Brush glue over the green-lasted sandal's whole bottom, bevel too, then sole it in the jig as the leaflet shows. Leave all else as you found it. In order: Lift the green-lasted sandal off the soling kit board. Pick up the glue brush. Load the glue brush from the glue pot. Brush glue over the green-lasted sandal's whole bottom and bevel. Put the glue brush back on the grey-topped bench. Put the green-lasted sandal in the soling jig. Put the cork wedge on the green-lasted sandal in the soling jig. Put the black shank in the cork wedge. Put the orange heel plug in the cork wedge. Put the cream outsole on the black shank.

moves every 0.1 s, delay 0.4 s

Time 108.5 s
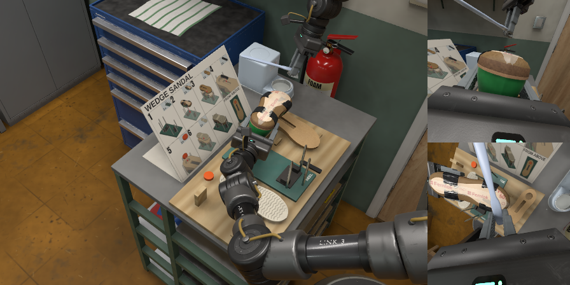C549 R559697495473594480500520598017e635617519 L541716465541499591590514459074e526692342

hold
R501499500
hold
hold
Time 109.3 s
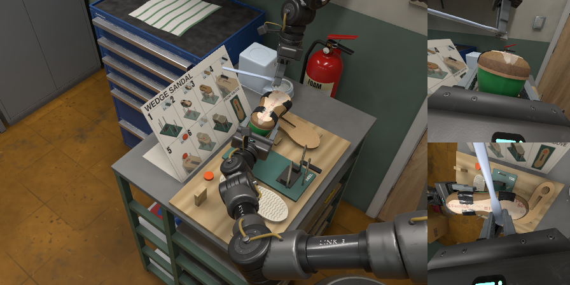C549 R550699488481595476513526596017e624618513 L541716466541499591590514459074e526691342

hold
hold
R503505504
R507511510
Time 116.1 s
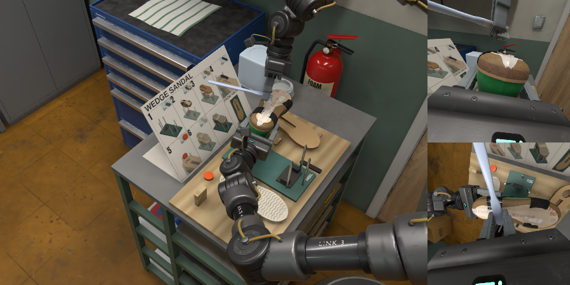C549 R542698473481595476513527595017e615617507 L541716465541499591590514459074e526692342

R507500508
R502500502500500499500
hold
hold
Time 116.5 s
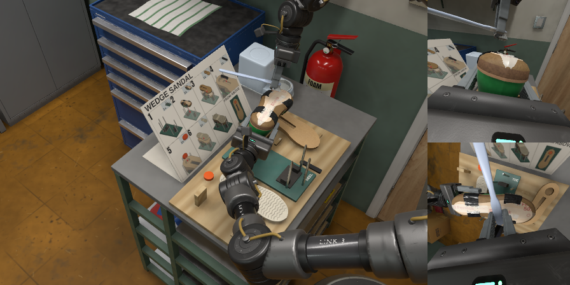C549 R549699487481595475513527595017e624617513 L541716466541499591590514459074e526691342

R501500500
hold
hold
hold
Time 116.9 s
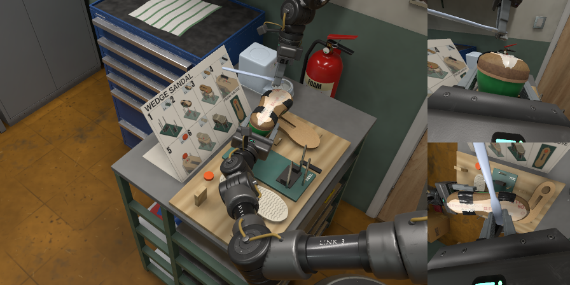C549 R550699488482595475513527595017e624617513 L541716466541499591590514459074e526691342

R502504505
R504509511
R506515519501500500500
R507518524500500500500
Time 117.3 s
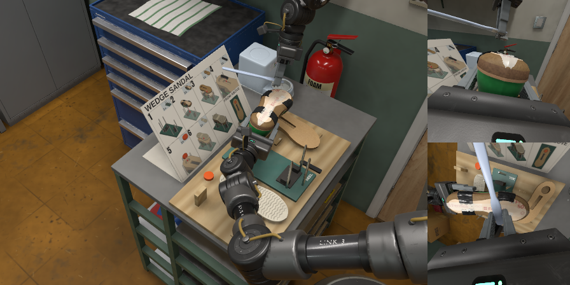C549 R551699488482595476513527595017e624617513 L541716466541499591590514459074e526691342

R509519524492500505500
R509517522484500511500
R510515518479500517500
R511513514478500520500
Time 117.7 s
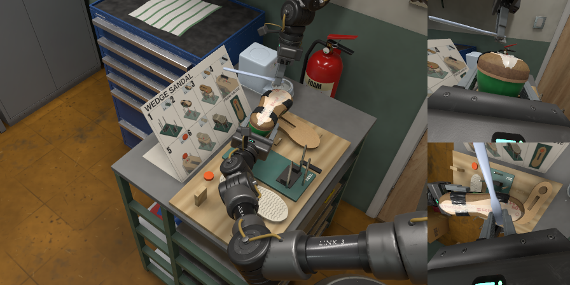C549 R552704494482595476513526596017e625621515 L541716465541499591590514459074e526691342

R509509510482501517500
R505505505487501513500
R499504498493500507500
R498505495
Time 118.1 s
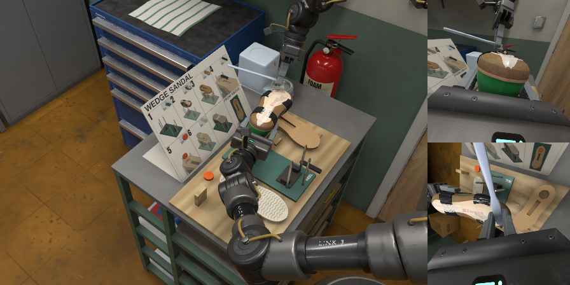C549 R556711503467583455506550587017e642636525 L541716466541499591590514459074e526691342

R504507493
R511508493499500500500
R514507495
R511504496
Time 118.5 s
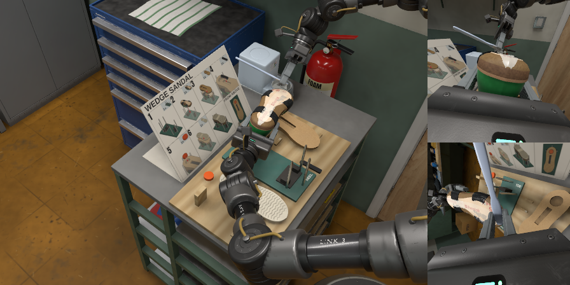C549 R557714504455569443498563577017e648643527 L541716466541499591590514459074e526691342

R502501498
R491498500500500501500 L500498499
R486496502
R487496502
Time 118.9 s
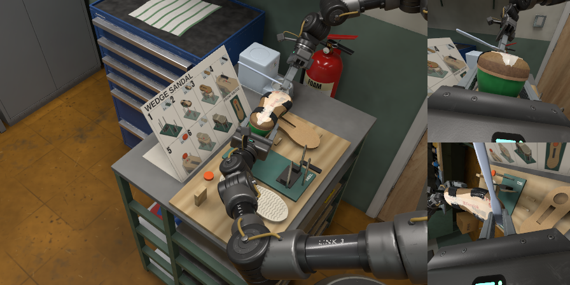C549 R561717503455568442498564577017e652645528 L541716465542501591590514458074e526691342

R497499500
R508503498
R514505497 L503497500502501499500
R513504496499500500500 L501497500
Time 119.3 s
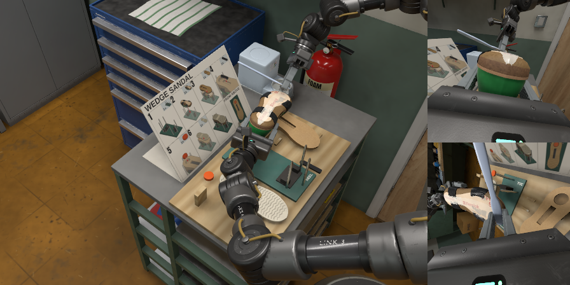C549 R558716503455568442498564577017e649645527 L540716465540500591591514460074e526691342

R504501498
R494499500
R489497501
R489496501
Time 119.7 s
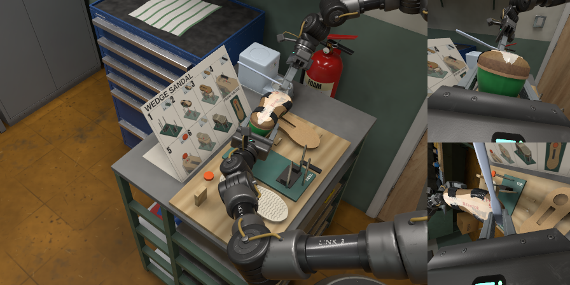C549 R561718503454567442498564577017e653646528 L542716465542500591590514458074e526691342

R492496498505500496500
R495497494511499491500
R494496489517499485500e466466489
R492495484522500480500e454460482
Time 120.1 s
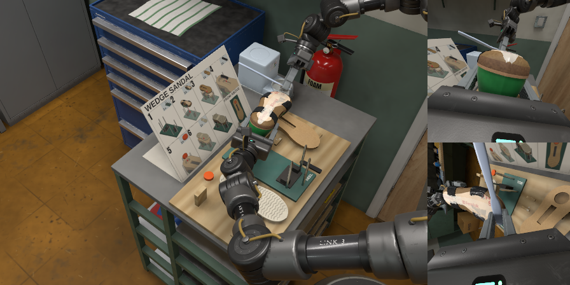C549 R559717503455567441498565576017e649646527 L541716465541500591590514460074e526691342

R490493481523501481500
R490491479520501486500
R490490479512500492500
R491491478
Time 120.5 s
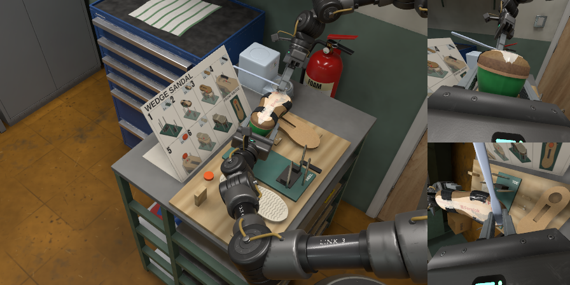C549 R556716500467583454506550586017e636634522 L541716466541500591590514459074e526691342

R490492477
R489492477
R490493480
R493496485
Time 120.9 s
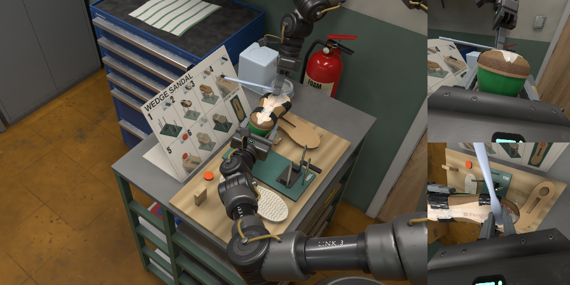C549 R551712491482595476514527595017e622625514 L541716465541499591590514459074e526692342

R499499495
R505502505499500501500
R510505514
R513508519
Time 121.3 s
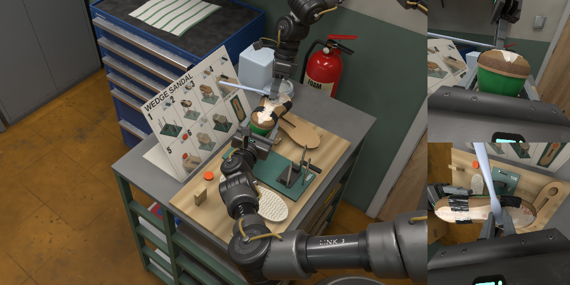C549 R547709483483596476514526595017e618624511 L541716465541500591590513459074e526692342

R513509520
R512508519499500500500
R512508519497500501500
R511508519495500503500
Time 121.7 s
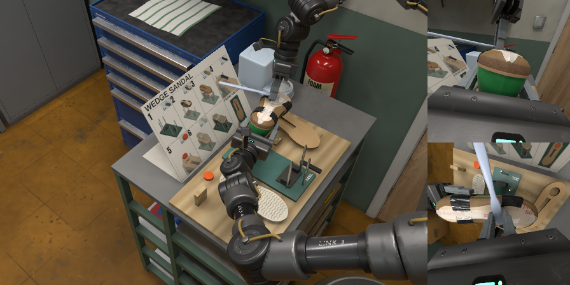C549 R549710485482595475513527595017e620625512 L541716465541500591590514459074e526691342

R509507515493499505500
R506505510492499506500
R501501501499500501500
R496496491508501495500
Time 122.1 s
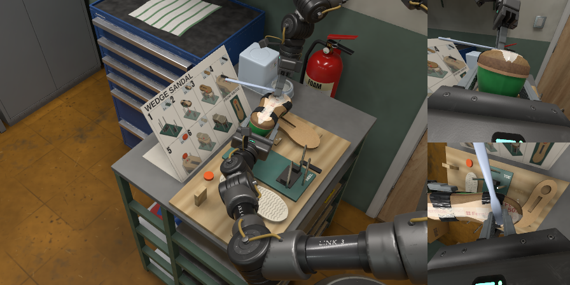C549 R554714494481594472513531594017e628629518 L541716465541500591590514459074e526691342

R491492482509500494500e475484485
R488490477505500497500e480485487
R487490476502500499500e483492489
R487491478e485495490
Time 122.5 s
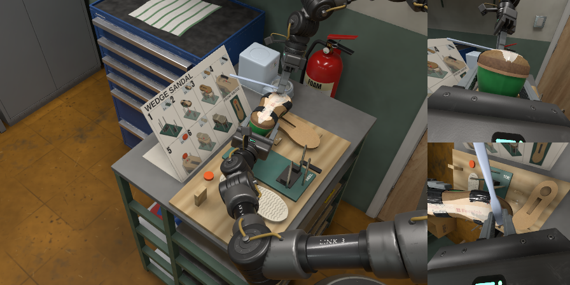C549 R556716498477592468512536593017e630630519 L541716466541500591590514459074e526691342

R487492479
R486492477
R486492475
R487492476
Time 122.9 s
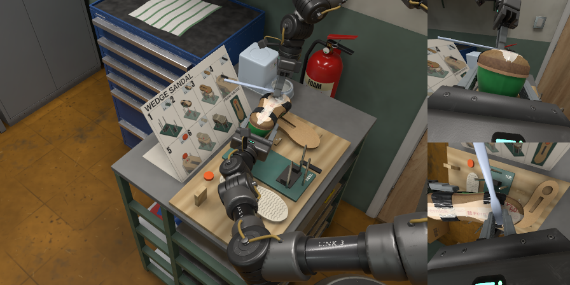C549 R551712489481595474513528595017e624626515 L541716465541499591590514459074e526691342

R490491479
R494490483
R498490490
R500489498
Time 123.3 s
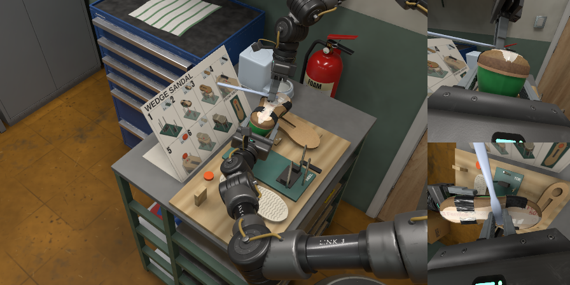C549 R545708479482595475513528595017e616624509 L541716465541500591590513459074e526691342

R503488506
R507489514
R513491524
R517493531
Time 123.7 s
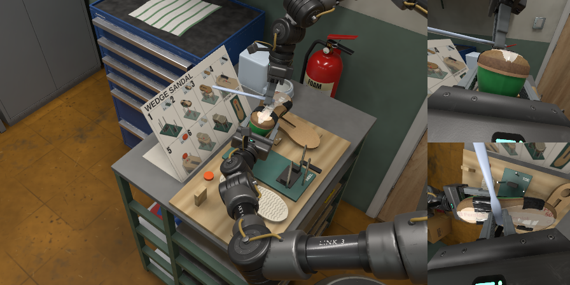C549 R543705474482595474513528595017e614622507 L541716466541499591590514459074e526692342

R516495528
R512497520
R507499509
R502499502
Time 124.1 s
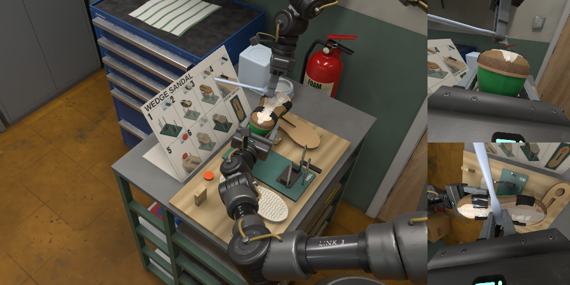C549 R546700481481595474513528595017e621619511 L541716465541499591590514459074e526692342

hold
hold
R501500500
hold
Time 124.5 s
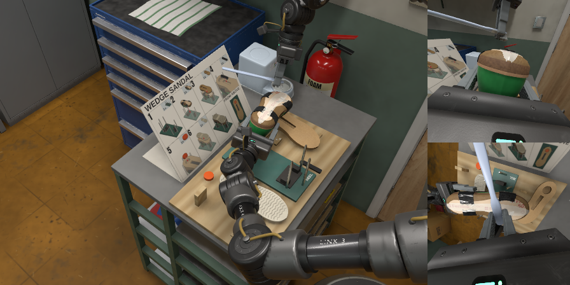C549 R551699488481595474513529595017e624619514 L541716466541499591590514459074e526692342

hold
hold
hold
hold
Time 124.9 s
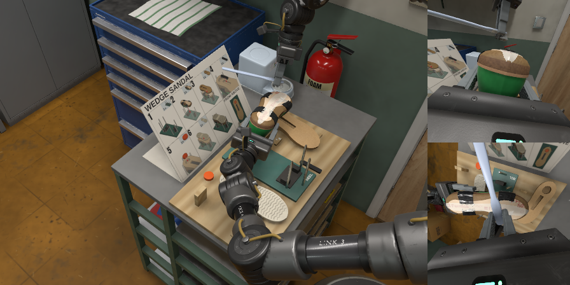C549 R550699488482595474513528595017e624619514 L541716465541499591590514459074e526692342

hold
hold
hold
hold
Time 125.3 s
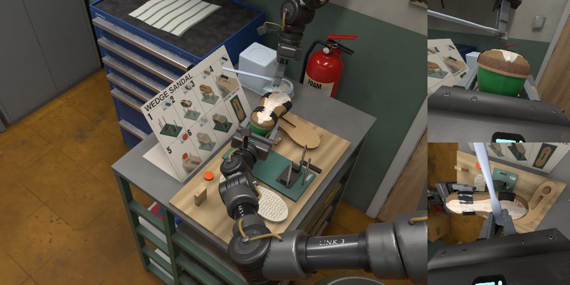C549 R550699488482595474513528595017e624619514 L541716465541499591590514459074e526692342

hold
hold
R508498504501498502500 L501498500501500499500
R517496511503496504500 L501498500500500498500
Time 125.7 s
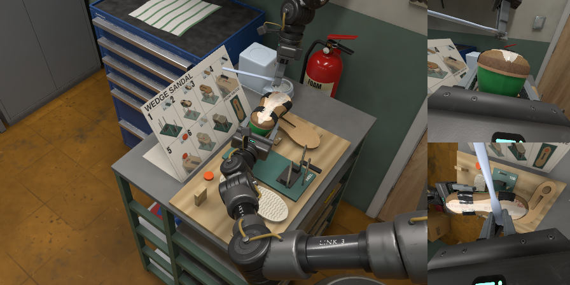C549 R551699488482595474513528595017e624619514 L541716465541499591590514459074e526692342

R529494520505494506500e535492516 L502498500500500498500
R537494527507491508500 L503498501500500498500
R539498534509489509500 L504498501500499498500
R536503539509489510500 L503498501500499498500
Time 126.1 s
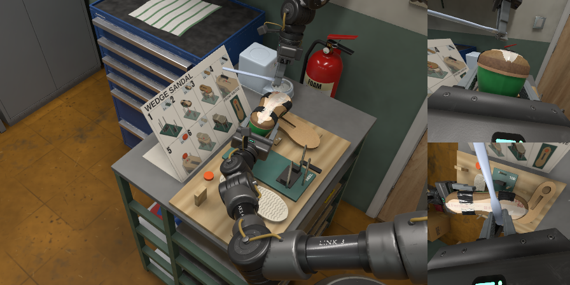C549 R551699489481595475512528595017e626619514 L541716465541499591590513459074e526692342

R530510542509489510500 L502498500500500498500
R524517544509490509500 L501499500500500497500
R517523546508491509500 L503499502499499495500
R512527546508491508500e524517506 L506498503498499492500
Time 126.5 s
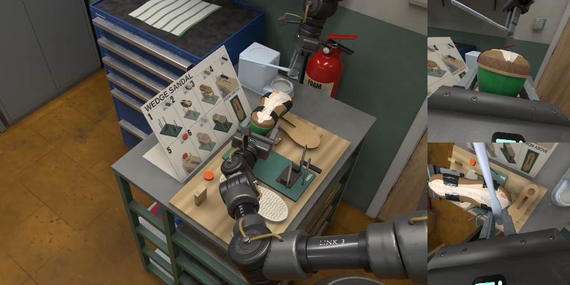C549 R567698502472594482495517598017e649618524 L542716466540499591591510460074e526692342

R507530545507492508500 L510497505496498488500
R502532545507493507500 L512498507494497484500
R498534543506494507500 L513499507493497483500
R495535541506494506500 L513498507494497483500
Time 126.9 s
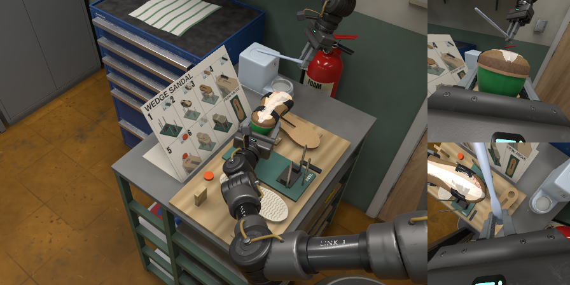C549 R576706521461591488479504598017e663625528 L543716467540499592592504460074e527693342

R493536541506494506500 L513499507494497483500
R491535539505495506500 L512498507494497484500
R492533535504496505500 L511498505495498486500
R493528530504496504500 L508498504497498490500
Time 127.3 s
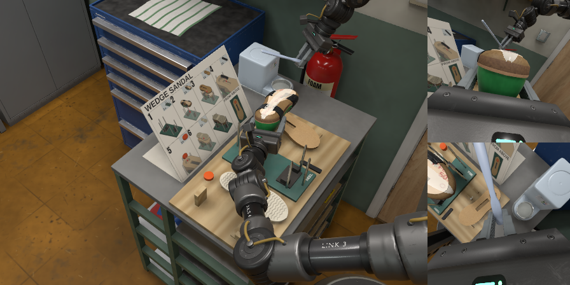C549 R576720540453588492469492595017e663634529 L548716470536500593592480465074e530697343

R494520521503497503500 L504498501499499494500
R495512512502498502500
R497505504
hold
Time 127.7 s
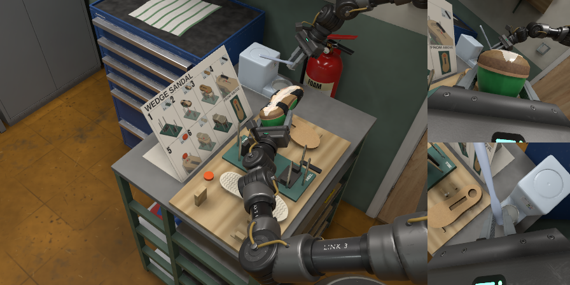C549 R573735557448585493462484591017e655646528 L552716473532502595586457472074e533700344

R500499499
hold
hold
hold
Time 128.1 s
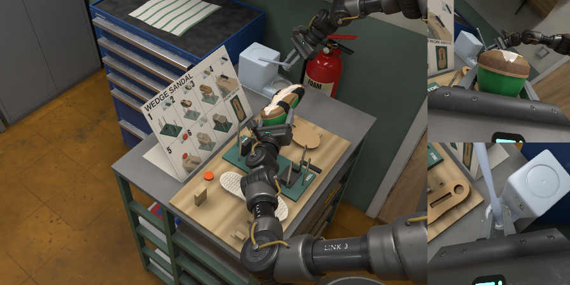C549 R572740562446584494460481590017e652649527 L553716473531502595585454473074e533701344

hold
hold
hold
hold
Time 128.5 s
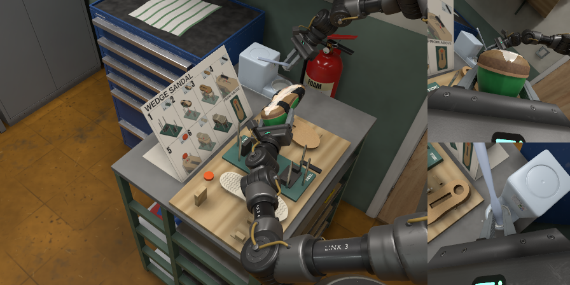C549 R572740562446584494460481590017e652649527 L553716473531502595585454473074e533701344

hold
hold
R500507501
R500516502
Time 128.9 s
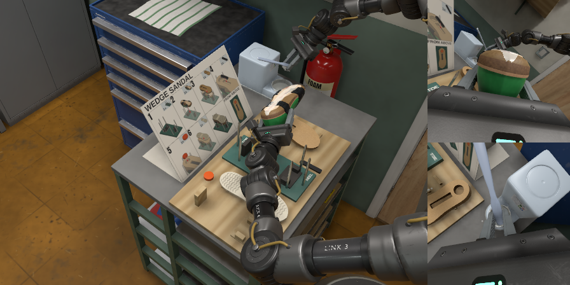C549 R572740562446584494460481590017e652649527 L553716473531502595585454473074e533701344

R499526503
R499532504
R500534503
R500530502
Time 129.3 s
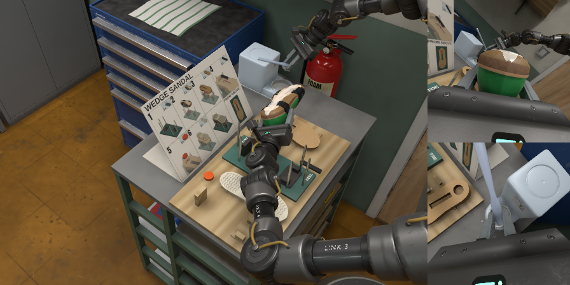C549 R572742562446584494460481590017e650652527 L553716473531502595585454473074e533701344

R500527500
R500525499
R501520500
R501514500
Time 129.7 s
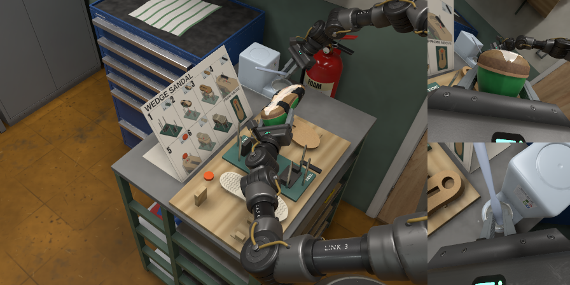C549 R571755563446584494460481590017e644664523 L553716473531502595585454473074e533701344

hold
R500501499
hold
hold
